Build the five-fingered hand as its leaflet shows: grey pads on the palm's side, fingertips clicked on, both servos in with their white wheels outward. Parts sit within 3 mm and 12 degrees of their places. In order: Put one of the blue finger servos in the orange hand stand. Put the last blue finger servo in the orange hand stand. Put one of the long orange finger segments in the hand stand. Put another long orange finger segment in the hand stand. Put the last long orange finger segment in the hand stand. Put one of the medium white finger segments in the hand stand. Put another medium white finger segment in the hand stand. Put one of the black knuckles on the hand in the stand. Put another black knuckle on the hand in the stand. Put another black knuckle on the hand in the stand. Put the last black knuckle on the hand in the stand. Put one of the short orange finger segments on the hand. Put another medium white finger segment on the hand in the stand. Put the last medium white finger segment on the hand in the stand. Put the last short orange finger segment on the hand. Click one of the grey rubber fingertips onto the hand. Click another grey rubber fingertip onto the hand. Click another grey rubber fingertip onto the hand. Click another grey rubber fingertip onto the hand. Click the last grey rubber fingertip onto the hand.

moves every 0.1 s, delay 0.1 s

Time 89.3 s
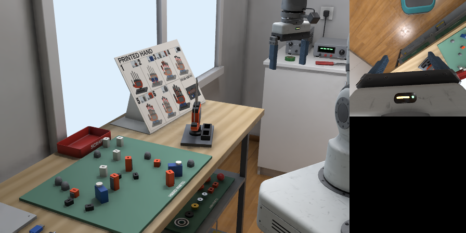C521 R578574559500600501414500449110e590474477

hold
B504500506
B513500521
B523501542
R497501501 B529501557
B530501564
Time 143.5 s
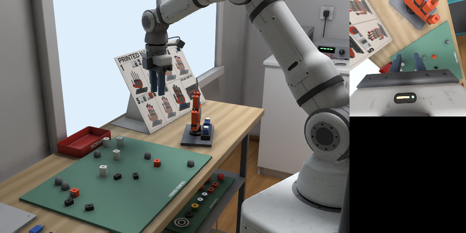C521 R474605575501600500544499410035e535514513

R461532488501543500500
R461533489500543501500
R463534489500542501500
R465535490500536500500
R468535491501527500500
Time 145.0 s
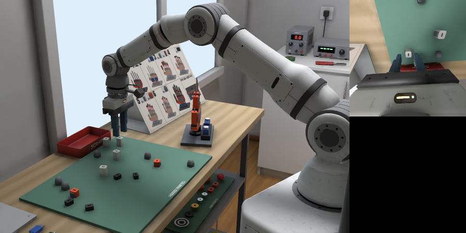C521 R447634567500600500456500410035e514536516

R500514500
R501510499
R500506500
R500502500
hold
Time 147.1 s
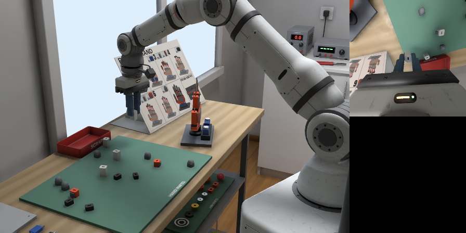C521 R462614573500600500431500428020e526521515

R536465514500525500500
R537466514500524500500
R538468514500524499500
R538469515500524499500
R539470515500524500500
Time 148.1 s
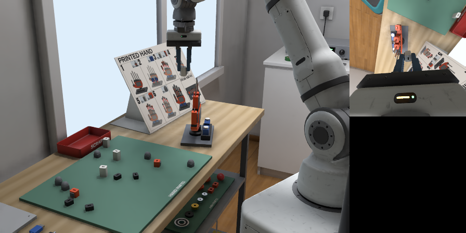C521 R504584590500600500400500507020e552504513

R527506510500506500500
R513512505
R504510501
hold
R500500500
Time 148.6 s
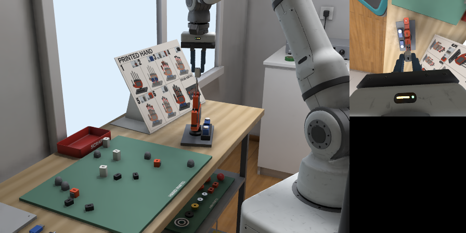C521 R512588593500600500401500512020e555504514

hold
hold
R500502501
R499503501
R499504501
R500504500
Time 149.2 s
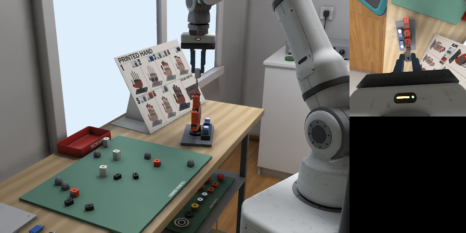C521 R511589593500600500401500512020e555505515

R500504500
R500505500
R500506500
R500506500
hold
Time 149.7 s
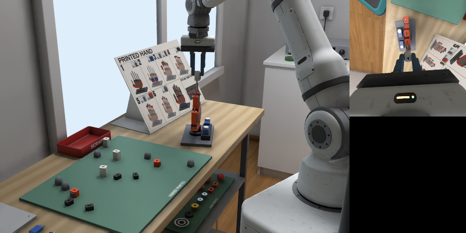C521 R511591593500600500401500512020e555505516

hold
hold
R499506500
R499515500
R499525500
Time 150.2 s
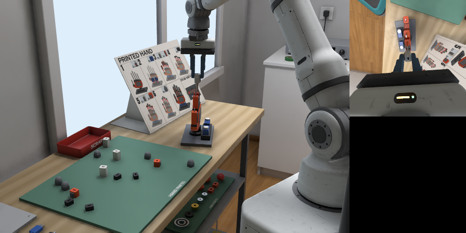C521 R511595593500600500401500512020e554506517

R499531500
R499535500
R499533500
R499522500
R499511500
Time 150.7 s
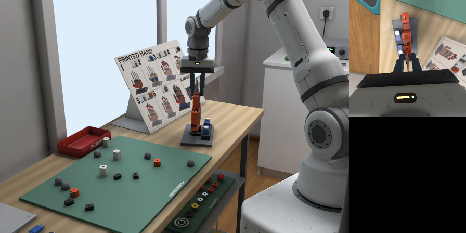C521 R511610593500600500401500512020e552510521

hold
hold
R499502500499500500515
R499502500500500500509
hold
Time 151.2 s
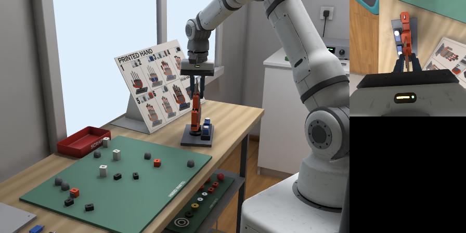C521 R511611593500600500401500512025e552510521

hold
hold
hold
hold
R500486500
R500471500
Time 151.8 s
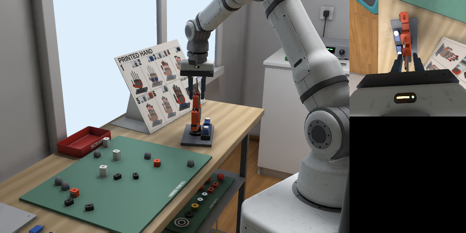C521 R511611593500600500401500512029e552510520

R500457499
R497452497499500500506
R484459488499497500500
R471474477500494500500
R464493471500489500500
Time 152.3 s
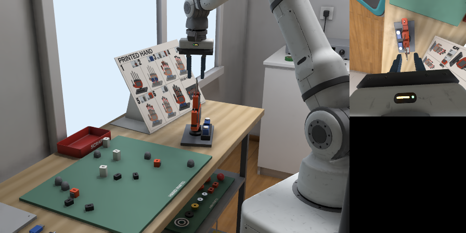C521 R507590590500600500400500509035e552504513

R464507471500484500500
R466516474500481500500
R468520474500481500500
R469523475500481500500
R470524476500481500500
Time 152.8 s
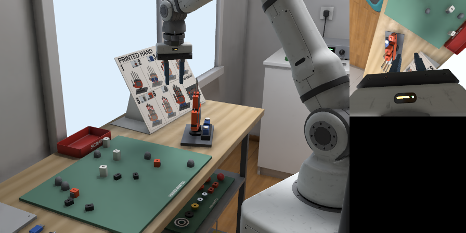C521 R488596575500600500402500478035e544505508

R470526476499481500500
R471526476499481501500
R471526477500482501500
R471526477500482501500
R471527477500481500500
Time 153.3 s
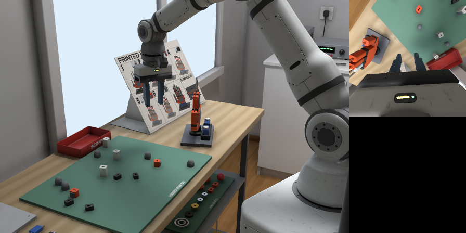C521 R473610562500600500416500446035e534510507

R472528477500481500500
R471527477500481500500
R471527476500482501500
R469527476500485501500
R469526475500489500500
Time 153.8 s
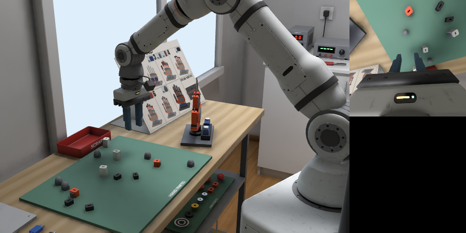C521 R457625549500600500439500421035e521518504

R475521479500493500500
R483514486
R492506493
hold
hold
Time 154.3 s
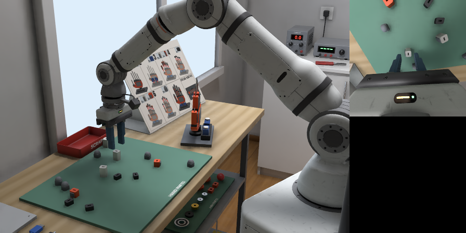C521 R447633541500600500446500416035e515524502

hold
hold
R500505501
R500512502
R500515502
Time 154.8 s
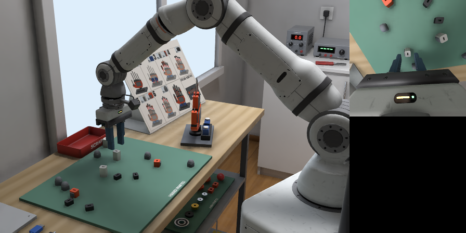C521 R447634541500600500446500416035e514525503

R500514501
R500510500
R500506500
hold
hold
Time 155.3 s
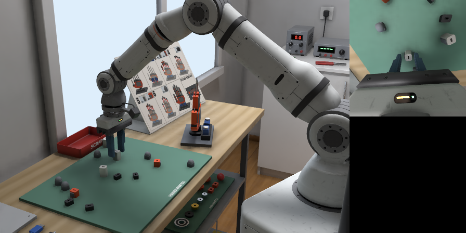C521 R447640542500600500446500416035e513527504

R500500499500499500465
hold
hold
hold
hold
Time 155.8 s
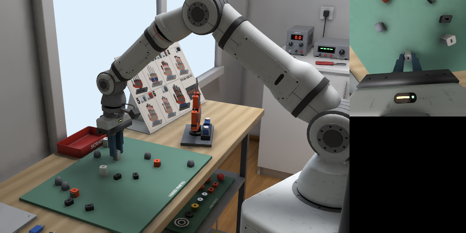C521 R447640542500600500447500415020e513527504

hold
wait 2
R498488504
R498475510500501500500
R503467521500504500500
R510465531500508500500
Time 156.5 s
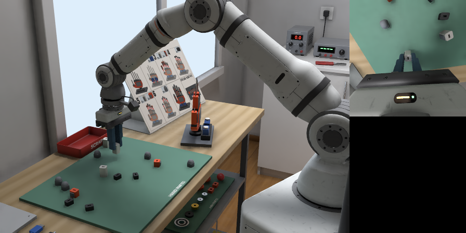C521 R447631546500600500445500417020e515525505

R517467536500513500500
R522469534500517500500
R526471532500519500500
R528473531500519500500
R529474530500519500500
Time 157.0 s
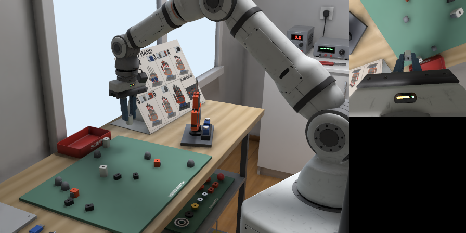C521 R459615564500600500422500437020e525519511

R530475530500519499500
R532476529500518499500
R533478529500518500500
R534478528500519500500
R535479528500519500500
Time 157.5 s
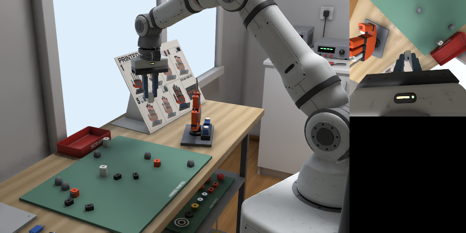C521 R476602580500600500405499468020e536515516

R536480527500519499500
R538481526500519499500
R539483525500519500500
R541485524501518500500
R544489522501514499500
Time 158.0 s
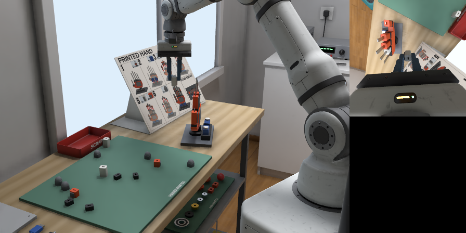C521 R496593595499600500400499502020e546511520

R544494518500510499500
R536500511500506500500
R525504505
R512503500
hold
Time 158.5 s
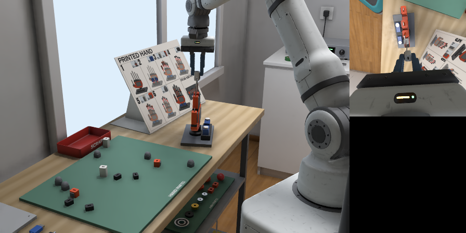C521 R512592600500600500401500512020e553509521

R500500500
hold
R500500500
R500503500
R499506499
R499507499
R500506499
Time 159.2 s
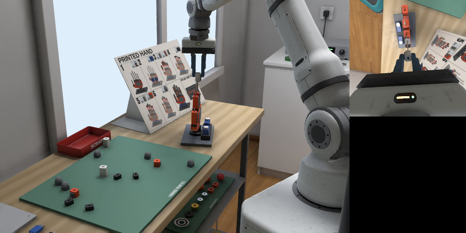C521 R512594600500600500401500512020e554509521

R500505500
R501506500
R500507500
hold
hold
R500499500
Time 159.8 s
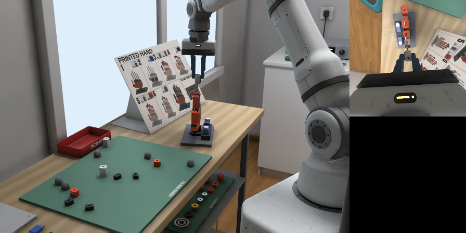C521 R512595600500600501401500512020e553509521

R500492500
R500491500
hold
hold
hold
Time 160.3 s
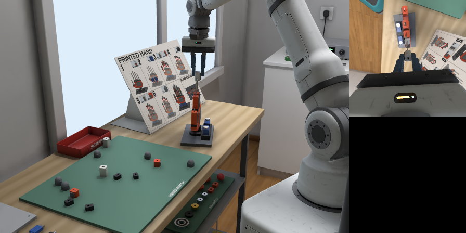C521 R512593600500600500401500512020e554509521

R501502500
R501505500
R501507500
R500506500
R500505500
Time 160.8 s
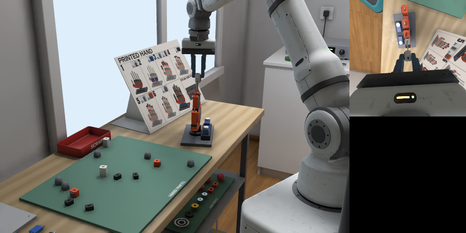C521 R512595600500600500401500512020e554509521

R500505500
hold
R500501500
hold
hold
R500507500
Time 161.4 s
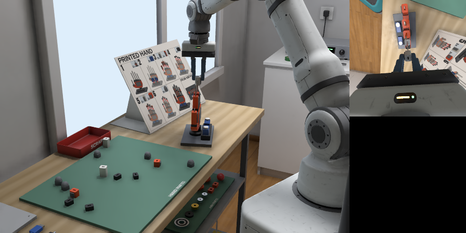C521 R512597600500600500401500512020e553510521

R500514500
R500521500
R500525500
R500528500
R500527500
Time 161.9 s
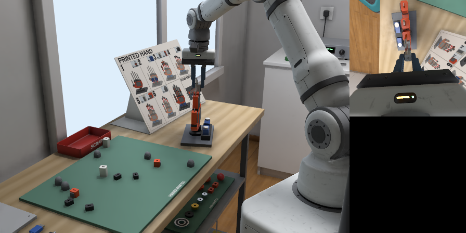C521 R512606600500600500401500512020e552513524

R500517500
R500509500
hold
R500501500
hold
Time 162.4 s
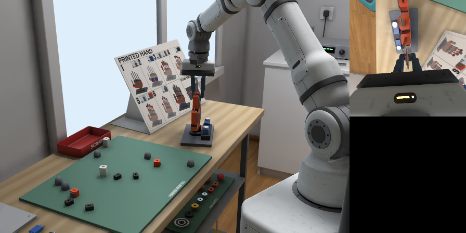C521 R512613600500600500401500512020e551514526

hold
R500501500500500500515
R500501500499500500509
hold
hold
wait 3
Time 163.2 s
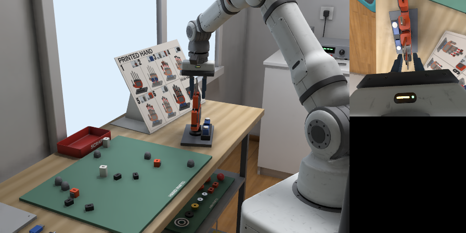C521 R512613600500600499401500512029e551514526

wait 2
R500486500
R500472500
R500461499
R499457497
R496457489500499500500
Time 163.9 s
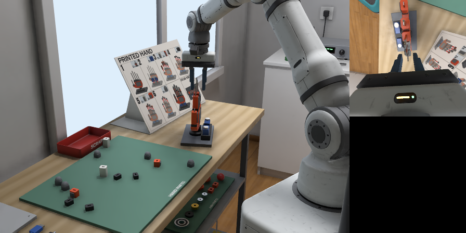C521 R512601600500600499401500512029e553510522

R492460478500498500500
R486470467500495500500
R482481460500493500500
R478496455500491499500
R476508454500490500500
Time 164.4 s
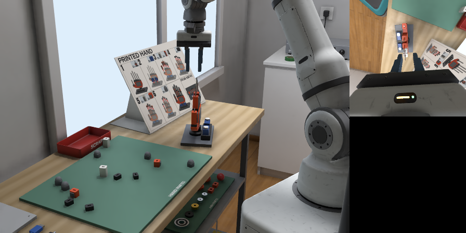C521 R506585584500600500400500504029e554500508

R475519456499489500500
R476525458499490500500
R476529460500492500500
R477531461500494500500
R477532462499493500500
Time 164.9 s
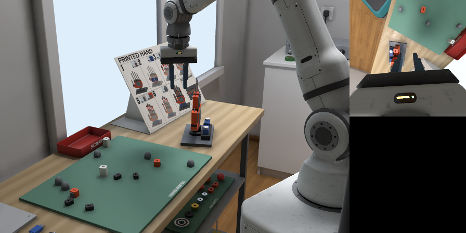C521 R493597561501600500401501486029e549498499

R477533463499492501500
R477533463500493501500
R477532462500495500500
R477531461500497500500
R477530461
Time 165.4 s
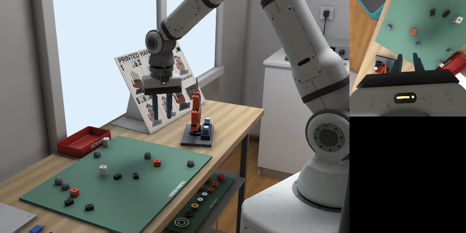C521 R481615541501600500403501475029e539501495

R477529460500498501500
R477529461500497501500
R478529461499496500500
R479526464499496500500
R484521472
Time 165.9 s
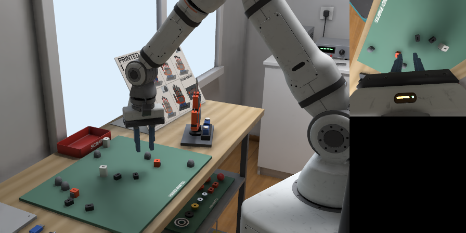C521 R469631519501600500405501470029e527507490

R490515481500499501500
R495507491
R499502497
R500500500
hold
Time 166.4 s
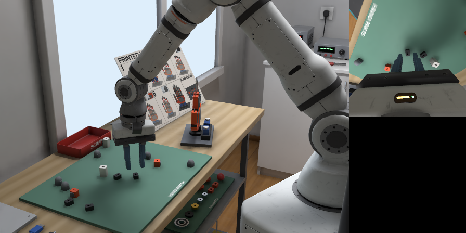C521 R465636512500600500405500469029e523509488

R500501500
R500506501500499500500
R500512501
R500515501
R500515500
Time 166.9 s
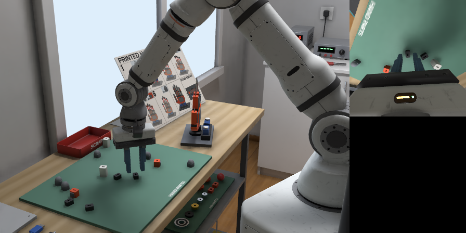C521 R465639513500600500405500468029e522511489

R501511500
R500506500
hold
hold
R500500500500500500471
hold
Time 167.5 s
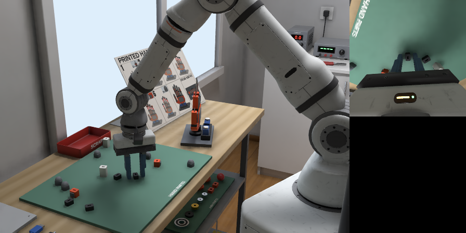C521 R465644513500600500405500468029e519513490

hold
hold
hold
hold
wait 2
R502488502
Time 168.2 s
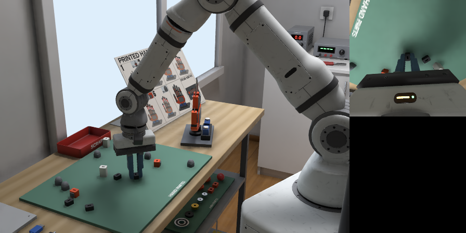C521 R465644513500600500405500468013e519513490

R505477507
R513469518500501500500
R520468528500503500500
R523468534500506500500
R524468535500508499500
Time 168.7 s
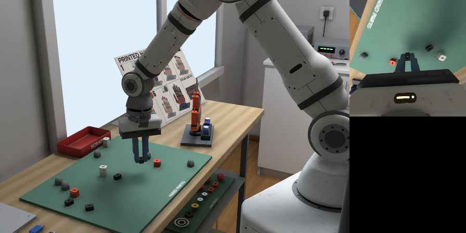C521 R471630522499600500404499471013e531505492

R524469536500508499500
R524470536500509499500
R525471536500509500500
R525471537501509500500
R525471537501509499500
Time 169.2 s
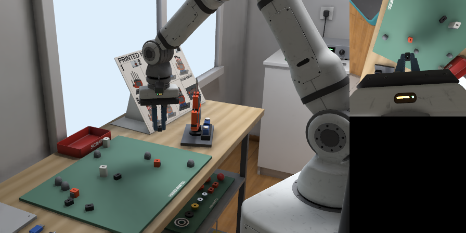C521 R484614541500600499401499487013e544499496

R525472537500509499500
R525473537500508500500
R525473538500508500500
R525474538500509499500
R526476538500509499500
